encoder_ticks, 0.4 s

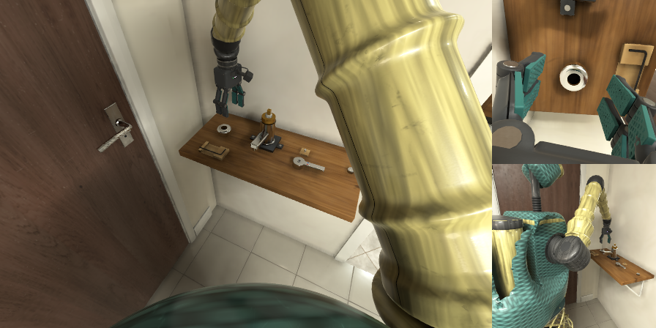R joints 136 -15 6 80 7 -54 144, 844 1 131, -1 -1 -100, -74 68 0, 74. Torso joints 598. Base. Head -4 47. Camera 130 -5 587, 68 -5 -73, -7 -100 0
3590,1872,2122,2964,2133,1433,3683,74,598,0,0,2048,2002,2582

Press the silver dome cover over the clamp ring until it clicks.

3523,1847,2123,2921,2134,1465,3706,74,598,0,0,2048,2001,2582
